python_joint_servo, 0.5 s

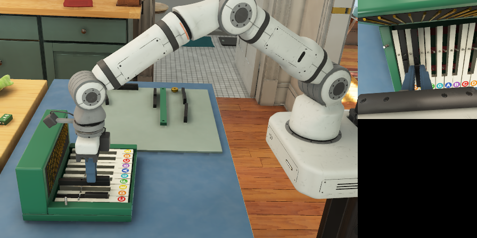R joints -16 51 69 0 60 22, 708 191 963, 0 0 -100, -10 -99 0, 10. Torso joints 551. Camera 647 1046 1571, -15 -87 -47, -99 14 5
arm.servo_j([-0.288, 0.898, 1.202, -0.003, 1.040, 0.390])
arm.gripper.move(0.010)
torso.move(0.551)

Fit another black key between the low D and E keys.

arm.servo_j([-0.286, 0.917, 1.191, 0.001, 1.040, 0.387])
arm.gripper.move(0.000)
